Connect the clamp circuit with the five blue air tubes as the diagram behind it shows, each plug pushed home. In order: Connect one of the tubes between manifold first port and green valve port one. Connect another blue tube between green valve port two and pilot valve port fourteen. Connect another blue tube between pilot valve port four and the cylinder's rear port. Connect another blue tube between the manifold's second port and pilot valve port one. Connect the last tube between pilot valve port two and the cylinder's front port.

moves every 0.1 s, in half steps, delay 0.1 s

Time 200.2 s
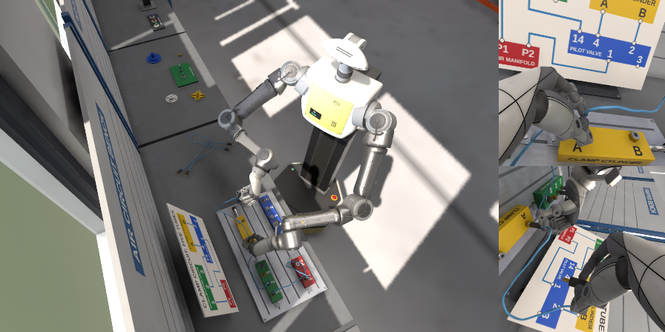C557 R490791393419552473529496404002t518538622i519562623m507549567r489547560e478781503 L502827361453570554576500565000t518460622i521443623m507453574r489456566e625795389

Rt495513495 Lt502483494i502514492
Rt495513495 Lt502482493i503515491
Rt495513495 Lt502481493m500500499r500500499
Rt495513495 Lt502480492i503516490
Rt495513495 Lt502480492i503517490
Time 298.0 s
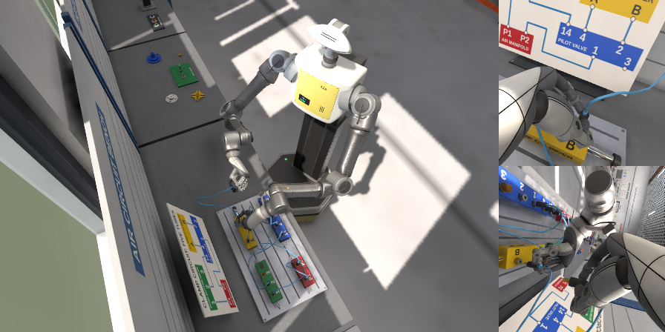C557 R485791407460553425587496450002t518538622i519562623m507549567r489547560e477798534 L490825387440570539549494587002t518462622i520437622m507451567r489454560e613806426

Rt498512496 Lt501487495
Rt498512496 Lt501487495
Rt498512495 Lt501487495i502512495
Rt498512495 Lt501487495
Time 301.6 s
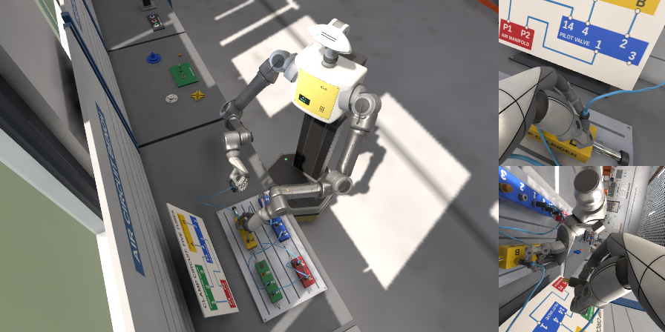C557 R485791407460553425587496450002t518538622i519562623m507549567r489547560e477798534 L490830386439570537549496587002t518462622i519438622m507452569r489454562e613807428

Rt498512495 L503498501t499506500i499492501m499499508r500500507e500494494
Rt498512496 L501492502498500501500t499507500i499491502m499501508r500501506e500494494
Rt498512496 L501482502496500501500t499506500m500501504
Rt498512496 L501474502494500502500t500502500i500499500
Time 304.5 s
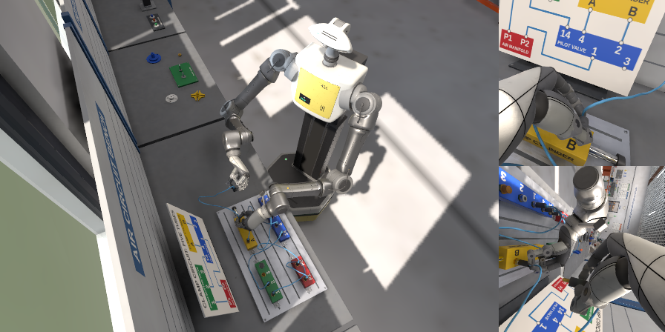C557 R485790407460553425587496450002t518538621i519562623m507549567r489547560e477798534 L490828387437570534549502587000t518459620i520442622m507453574r489456565e613807428

Rt497512496 L503526501t503472487i505526483m500500497r500499497
Rt497512496 L504518500t503472487m500500497r500499497
Rt497512496 L504510500t503471487m500500497r500499498
Rt497512496 L504506500t503471487m500499498
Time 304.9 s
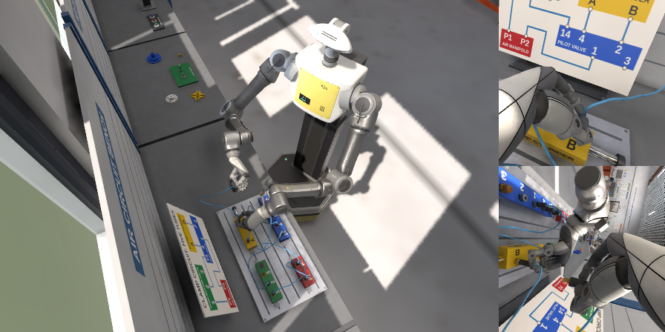C557 R485791407460553425587496450002t518538622i519562623m507549567r489547560e477798534 L490827387438570535549501587000t518458621i520442623m507453570r489455561e613807428

Rt497512496 L503506501t503472486m500499498r500498499
Rt497512495 Lt504472486m500499499
Rt497512495 Lt504472485i506526481
Rt497512495 Lt504472485
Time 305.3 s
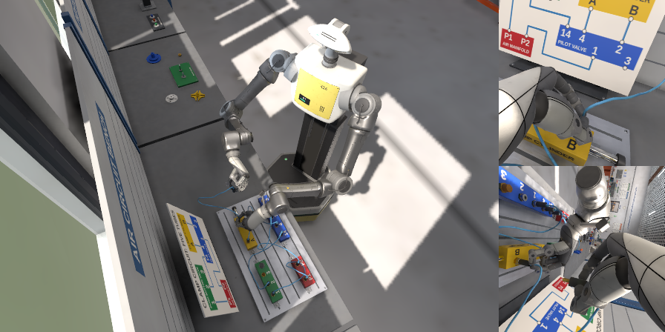C557 R485791407460553425587496450002t518538622i519562623m507549567r489547560e477798534 L490827386438570535549500587000t518458622i520442623m507452568r489453560e613808428

Rt497512496 L503504501t503475488i505523484m500500501r500501501
Rt497512496 L503498501t501489495i502509493m500499504r500502504
Rt497512496 L501496502t499506500i499492499m500501509r500504508
Rt497512496 Lt498513501i498486501m500501510r500501507
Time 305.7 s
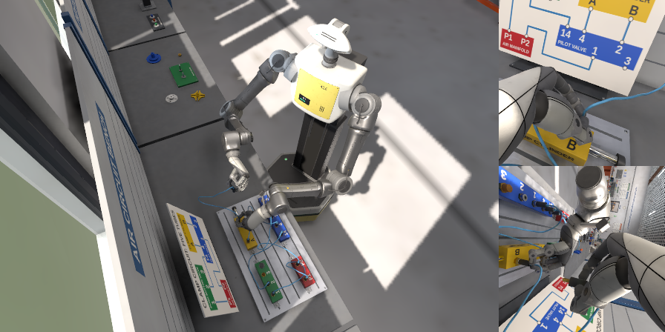C557 R485791407460553425587496450002t518538622i519562623m507549567r489547560e477798534 L490827386438571535549500587000t518458621i520442623m507451570r489455563e613807428

Rt497512496 Lt498515501i498485501r500501506
Rt497512496 L503498503t499509501i499491501m500501504r500500504
Rt497512495 L505496502t500502500i500498500m500500502
Rt497512495 L508490499i500501500
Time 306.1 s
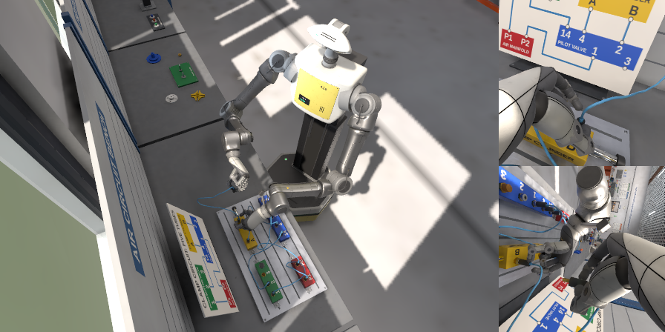C557 R485791407460553425587496450002t518538622i519562623m507549567r489547560e477798534 L490827387438571535549500587016t516472622i518427623m507453580r489456571e614808428

R507502502t497512495 L519480493
R517506500t497512496 L535468484
R539514500t497512496 L555458475500502500500
R563526497t497512496 L575448467e564474456
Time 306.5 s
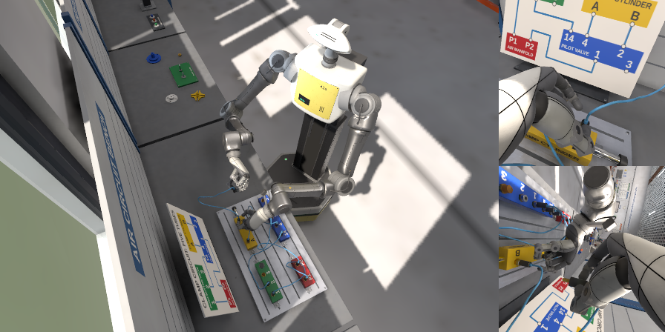C557 R487792406460553425587496450002t518538622i519562623m507549567r489547560e479800534 L495822384438571534549500587015t516471622i518428623m507453580r489456571e619806425

R586542495t497512496 L593442458500504500500e580468452
R603558495t497512496 L606444453500506500500e589462453
R607568495498498501500t497512496 L612448451
R604576496t497512495 L614452450500506500500
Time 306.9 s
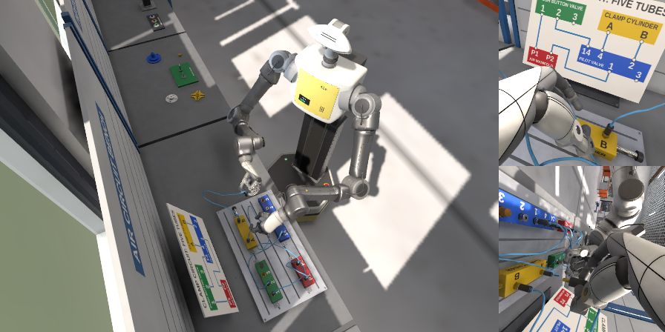C557 R505802405460553425587496450002t518538622i519562623m507549567r489547560e494810532 L514812375439571536551501586015t516471622i518428623m507453580r489456571e638800416

R591578497t497512495 L615454449502506499500
R575578499t497512495e553530510 L615458449502506499500
R553570499t496512496i502488494e525516510 L617462448500506500500
R532556500t496512496e503504507 L615464449500506500500
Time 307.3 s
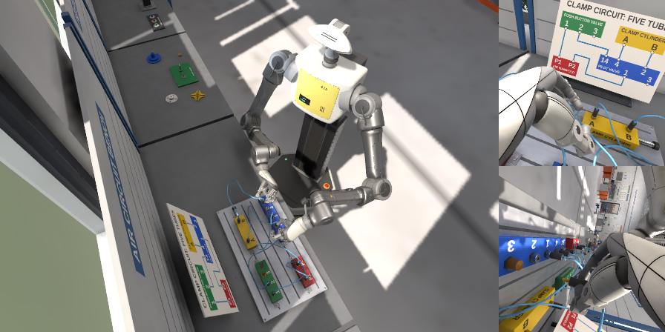C557 R523818404460552425587496451002t518538621i519562623m507549567r489547560e506817534 L538803364440571538554500584015t516471622i518428623m507453580r489456571e658790411

R516536502t496512496e493498505 L608466452500506500500
R503520503t496512496e493496503 L597468458
Rt496512496e496498500 L578478468500504500500
R499500503t496512495 L552484480
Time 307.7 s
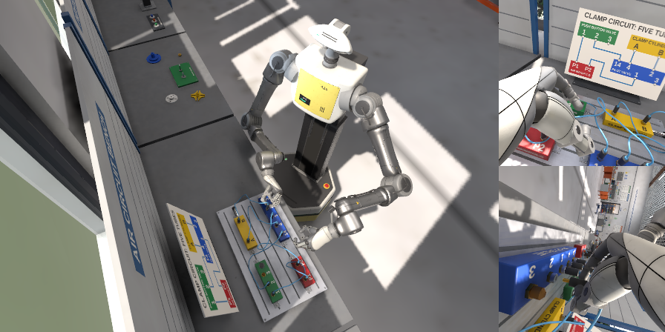C557 R526825403460552425587496451002t518538622i519562623m507549567r489547560e505817535 L559797354441570540557501582015t516471622i518428623m507453580r489456571e672780410

Rt496512495 L528492489
Rt496512495
Rt496512496
Rt496512496 L500496504
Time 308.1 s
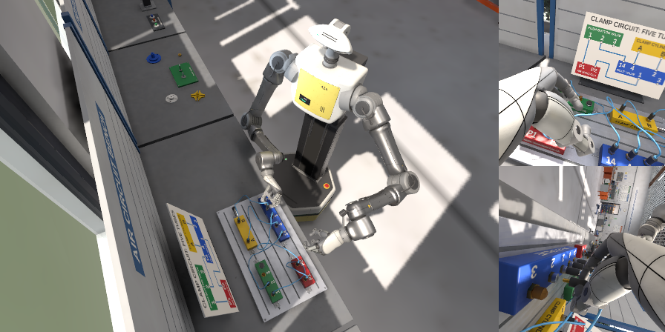C557 R526825403460552425587496451002t518538621i519562623m507549567r489547560e505817535 L564795351442570540557501582015t516471622i518428623m507453580r489456571e674778410

Rt496512496
Rt496512496
Rt496512495
R500498504t496512495
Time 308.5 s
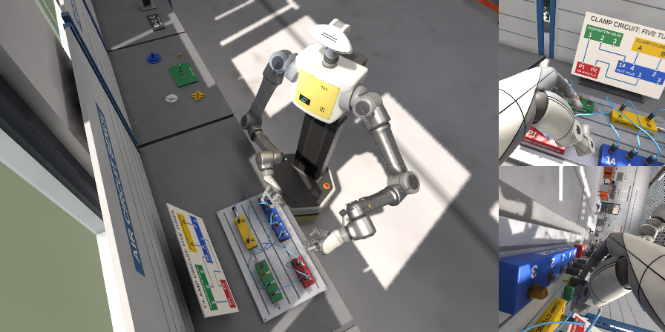C557 R526825403460552425587496451002t518538622i519562623m507549567r489547560e505817534 L565795352442570540557501582015t516471622i518428623m507453580r489456571e674778410

Rt496512495 L498498505
Rt496512496
Rt496512496 L500498504
Rt496512496
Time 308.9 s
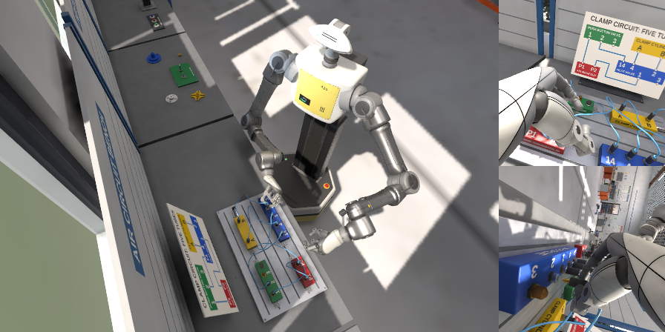C557 R526825404460552425587496451002t518538622i519562623m507549567r489547560e505817535 L564795352442570540557501582015t516471622i518428623m507453580r489456571e674778410

R499498503498500501500t496512496
R500502504494500500500t496512496
R500506506492500501500t496512495
R500510506t496512495
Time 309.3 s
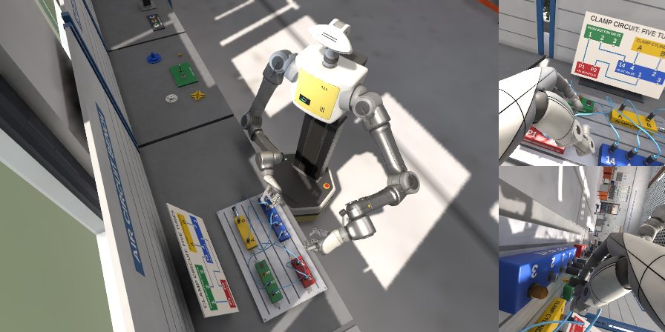C557 R526826404460551423587495451002t518537622i519562623m507549567r489547560e506818536 L564795352442570541557501582015t516471622i518428623m507453580r489456571e674778410

R499510503t496512495
R501510502t496512496
R501508502t496512496
R499510503t496512496
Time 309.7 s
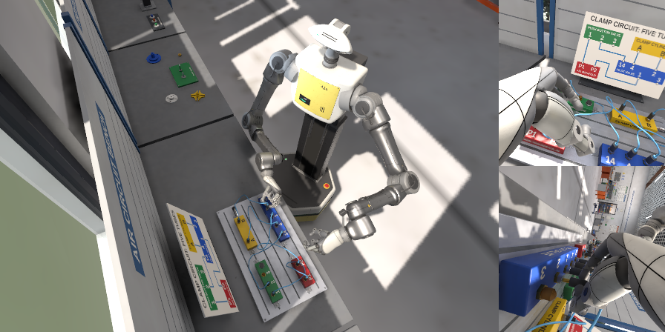C557 R526828404460549423587494451002t518538622i519562623m507549567r489547560e507819537 L564795352442570540557501582015t516471622i518428623m507453580r489456571e674778410

R499514503t496513495i503487493
R499518503t497516493i503484491
R498518501t497519492i503482489
R498514501t498521491i504480488
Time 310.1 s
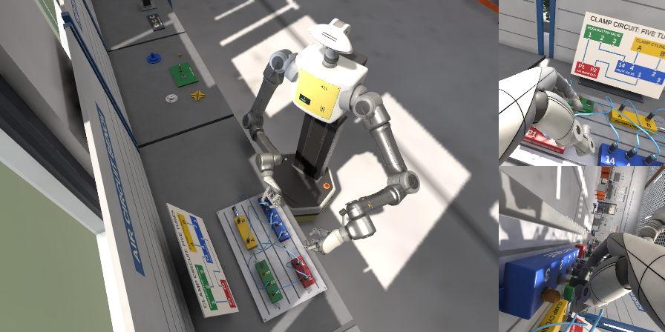C557 R526829404460549422587494452002t518538621i520562623m507549567r489547560e507819537 L565795352442570540557501582015t516471622i518428623m507453580r489456571e674778410

R497512503t498524490i503478487
Rt499526488i503477485
R499510503t499526488i505476485
R499506503t499526488
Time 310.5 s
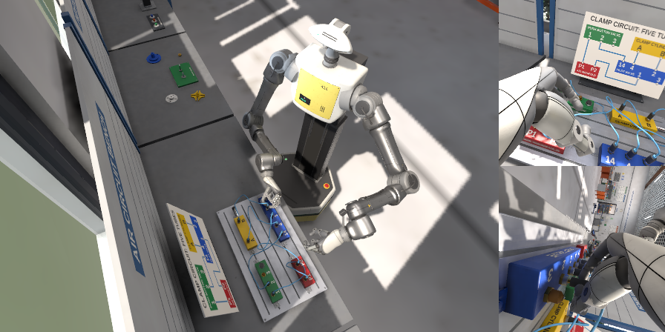C557 R526830404460549422587494452001t518538621i520561622m507549567r489547560e507819537 L564795352442570540557501582015t516471622i518428623m507453580r489456571e674778410

R499502503t499526488
Rt499526488
R499502503t499526488
Rt499526488
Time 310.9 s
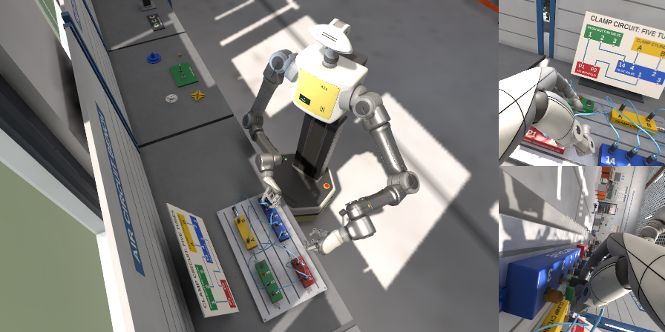C557 R526829404460549423587494451001t518538621i519561622m507549567r489547560e507819537 L564795352442570541557501582015t516471622i518428623m507453580r489456571e674778410

Rt499526488
R499502503t499520492i504482490
R499500503t499507498i501493497
Rt500499500i501500500
R499498503i500501500
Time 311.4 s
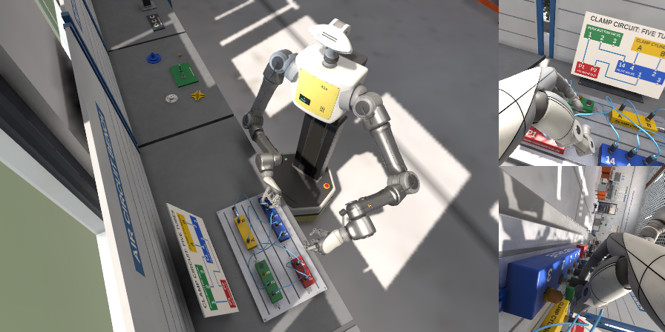C557 R526829404460549423587494451003t517537621i519562623m507549567r489547560e507819537 L564795352442570540557501582015t516471622i518428623m507453580r489456571e674778410

R499494503
R499486503501500502500t500500499
R499478503506500504500t500498499i500502499
R501472502508500505500t500496500i500504499
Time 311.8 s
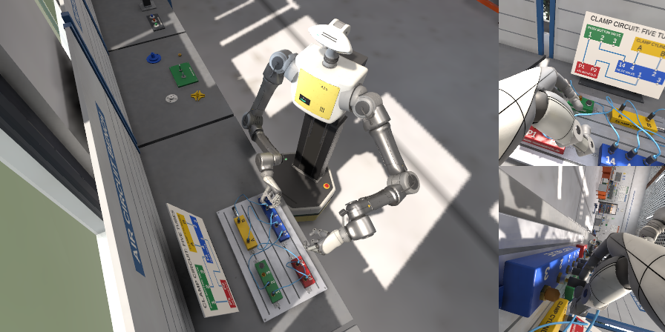C557 R525827404459550424587496451005t517535621i519564623m507549567r489547560e506818536 L564795352442570540557501582015t516471622i518428623m507453580r489456571e674778410

R500470500508500503500
R499482503505500502500i499504501m500499505r500498505
R499490503t500500501m500499506r500497507
Rt500500501i499502501m500500506r500497507
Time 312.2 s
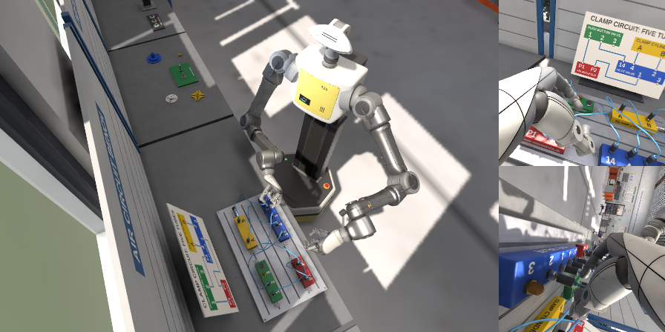C557 R525824404459552426587500451010t517532621i518569623m507548571r489545565e503816533 L564795352442570540557501582015t516471622i518428623m507453580r489456571e674778410

Rm500500506r500499506
Ri500499501m500499507r500500504
R497500499t501504500i501496500
R495500498i501495500r500500501
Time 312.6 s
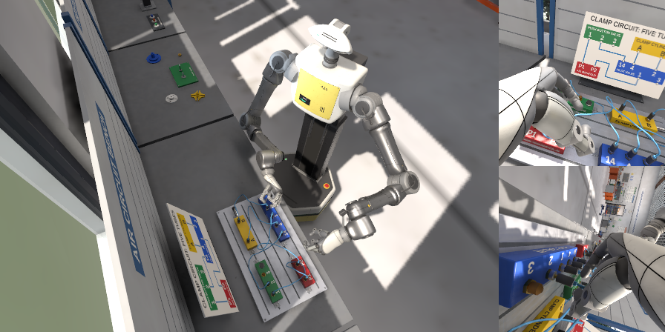C557 R525824403458552426587500451009t517533622i518568624m507547579r489544571e503816533 L564795352442570540557501582015t516471622i518428623m507453580r489456571e674778410

R496500500t501504500i501495500
Rt501504500i500496500
Rt501504500i500495500
Rt501504500i500495500
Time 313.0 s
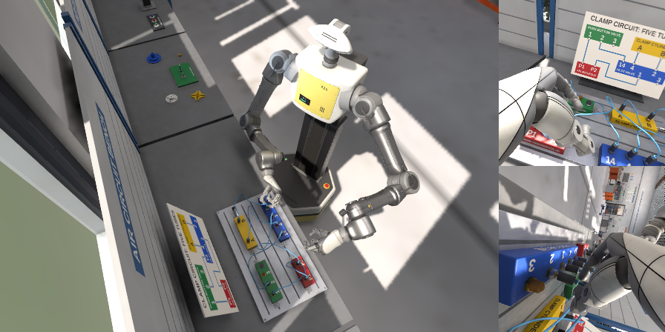C557 R525824403458552426587500451000t518538622i519562624m507547580r489543571e503816533 L564795352442570540557501582015t516471622i518428623m507453580r489456571e674778410

Rt501504500i501495500
R499502503t501504500i501495500
R501504504t501504500i501495499
R501510504t501505500i500500499
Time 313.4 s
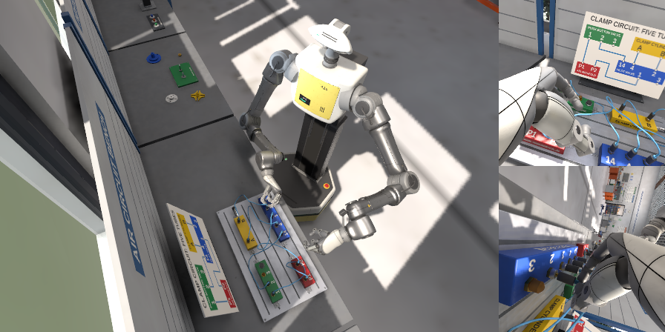C557 R525824403459552425587500451000t518541622i520558624m507547580r489543571e503816533 L564795352442570540557501582015t516471622i518428623m507453580r489456571e674778410

R503516503t501505498i501494497
R501522504t501506498i501493497m500500499r500500499
R501530504i501492497m500500497r500500498
R500538504t501508497i501492496r500500497
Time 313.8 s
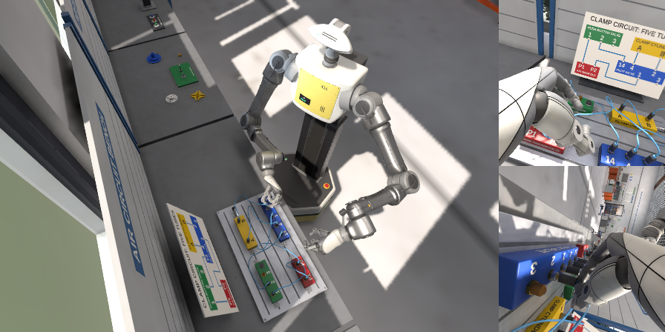C557 R525825403458551425587500451000t518541622i519558624m507547579r489544570e504817534 L565795352442570540557501582015t516471622i518428623m507453580r489456571e674778410

R499542503t501509497i502491496m500500497
R496540501
Rt501511497i502490495r500501498
hold
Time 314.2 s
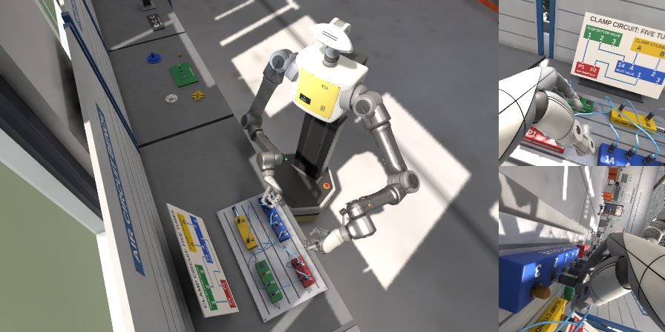C557 R526826403458550424588500452000t518539621i520557624m507547576r489544568e505817534 L565795352442570540557501582015t516471622i518428623m507453580r489456571e674778410

R495532504t501513497i501489494m500500499
R495524504t502514497i502488494m500500498r500500499
R495514504t501514496i502488493
R497508503t502515496i503487493
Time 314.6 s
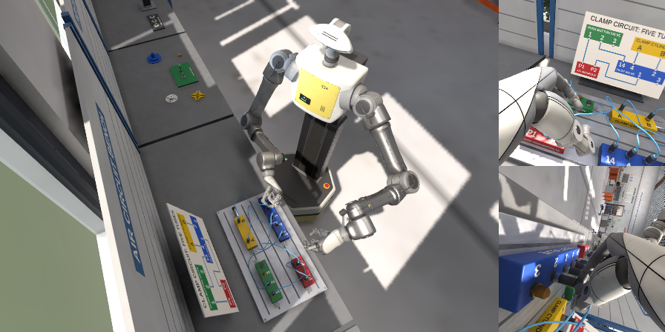C557 R526826403458551425587500452000t518540622i519557624m507547574r489544566e504817533 L564796352442570540557501582015t516471622i518428623m507453580r489456571e673779410

R497506503t502515495i503486492r500500499
Rt501515495m500500499
Rt501516494i503485491
Rt502516494i504484490
Rt501516494
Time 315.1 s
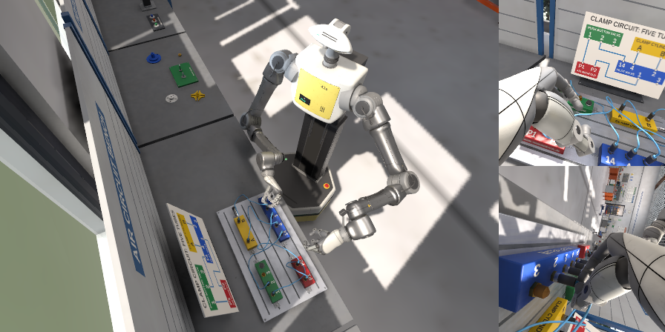C557 R526826403459552425587500451000t518542622i519557624m507547573r489544565e504817534 L564795352442570540557501582015t516471622i518428623m507453580r489456571e674778410

R499502503t501509496i502491493m499500501r500500501
R499498503500500500500t499497499i500505498m499500502r500499504
Rt498488501i498514500m500500502r500499506
R501496502t498487501i498515501m500500502
Rt498490501m500500502
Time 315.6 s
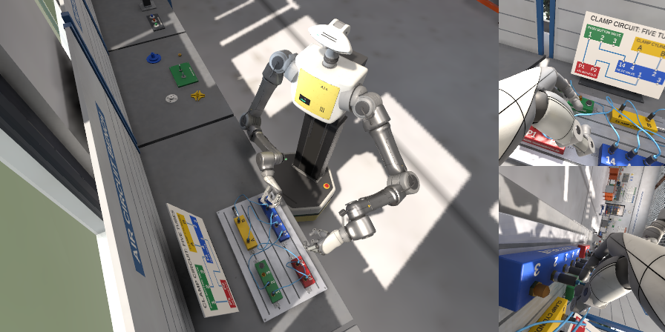C557 R525826403459552425587500452006t517535622i518567623m507547575r489543570e504816534 L564796352442570541557501582015t516471622i518428623m507453580r489456571e674778410

R501496504t500497500i500503500m500500502 L501496504
R499490509m500500504 L509484501500498500500
R496480512500502500500 L520468501500496500500
R487460522500508500500e506504504 L536442499500492500500
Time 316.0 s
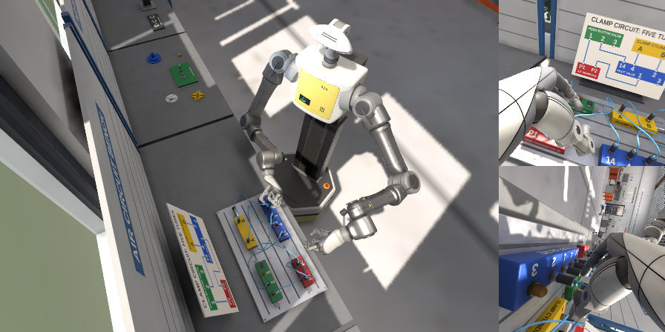C557 R525825404459552425587500451015t516529622i518573624m507547579r489543571e504816534 L566794351441570540557501582015t516471622i518428623m507453580r489456571e675778410

R475440529500518500500m500500501 L549420500500490500500
R453424533498532501500e512506498 L557408497500488500500
R431416533498544501500e499494485 L552412497500488500500
R413416529500552500500e479480474 L538434498499492498500
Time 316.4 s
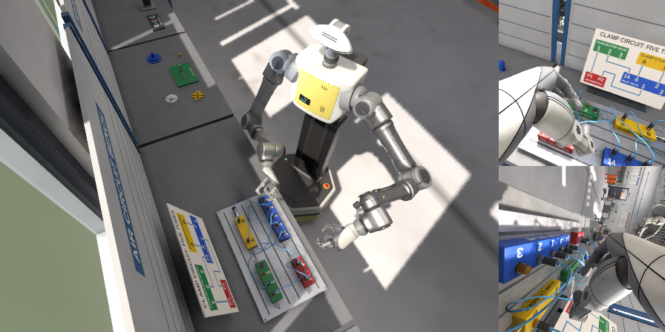C557 R516810411444552435576500435015t516529622i518573624m507547580r489543571e504817534 L577776350438570535549501587015t516471622i518428623m507453580r489456571e685768411

R399416522500558500500e480474459 L523456500500496500500
R391422516500562500500e481470450 L511480500500498500500
R387426513500562500500e472460444
R384430510501560502500e474456439 L501498504
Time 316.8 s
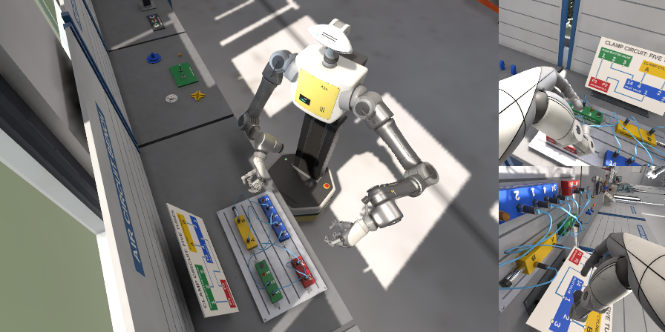C557 R494795415424553463544499410015t516529622i518573624m507547580r489543571e499811526 L580770349437571533547501588015t516471622i518428623m507453580r489456571e687764411

R381432509499560503500e478454438
R390442508499556503500e471448442
R406450506499548503500e463444450
R429462504500536500500e474456461
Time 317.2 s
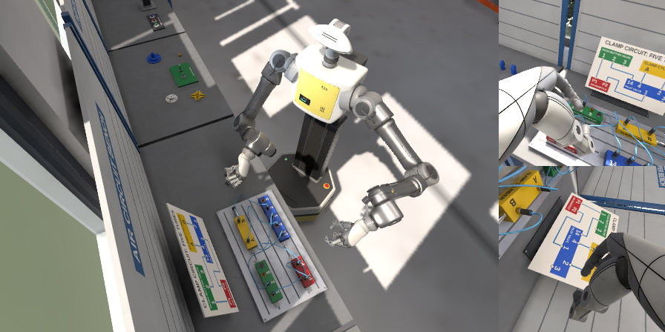C557 R471783418415552494507500400014t516529622i518573624m507547580r489543571e493801515 L580770350437571533547501588015t516471622i518428623m507453580r489456571e688764411

R452474503500524500500
R479486502
hold
R500498504
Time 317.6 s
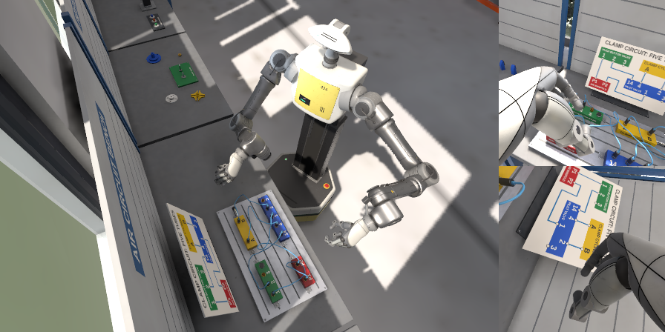C557 R465780418415552503497500400014t516529622i518573624m507547580r489543571e491798512 L580770350437571533547501588015t516471622i518428623m507453580r489456571e688764411

hold
hold
R499498503
hold
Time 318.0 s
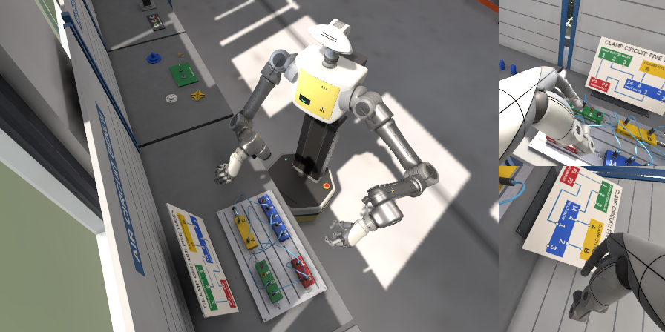C557 R465780418415552503497500400014t516529622i518573624m507547580r489543571e491798512 L580770350437571533547501588015t516471622i518428623m507453580r489456571e688764411

hold
hold
hold
hold
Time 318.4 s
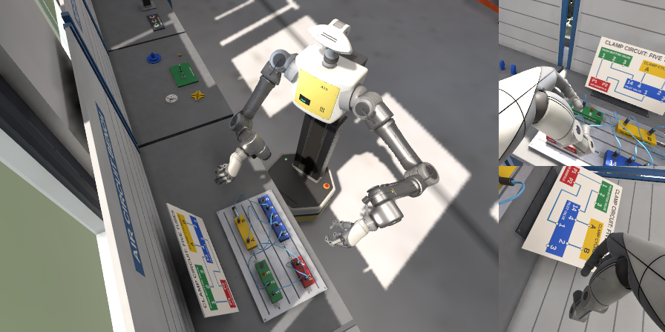C557 R465780418415552503497500400014t516529622i518573624m507547580r489543571e491798512 L580770350437571533547501588015t516471622i518428623m507453580r489456571e688764411

hold
hold
hold
hold
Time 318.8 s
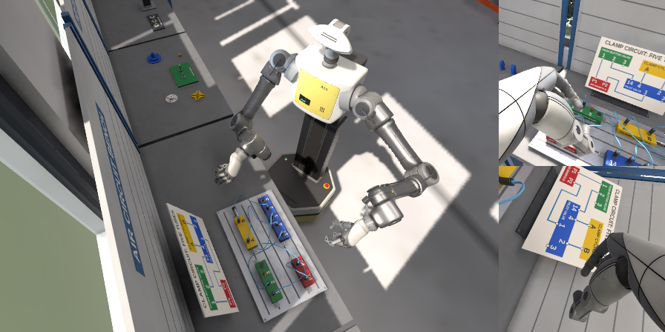C557 R465780418415552503497500400014t516529622i518573624m507547580r489543571e491798512 L580770350437571533547501588015t516471622i518428623m507453580r489456571e688764411

done
